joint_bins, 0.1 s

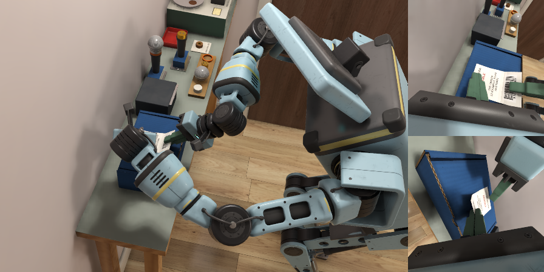R joints 147 -9 -101 82 -121 81 7, 606 135 109, 77 1 -64, 64 0 77, 0. L joints 119 30 -56 63 -76 82 -52, 694 146 110, 11 -70 -71, -99 -13 -3, 0. Torso joints 216. Base. Camera 426 944 1093, 7 -65 -76, -98 -19 7

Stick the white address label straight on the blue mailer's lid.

128 128 128 128 128 128 128 51 127 127 128 127 127 127 127 0 128 128 128 128
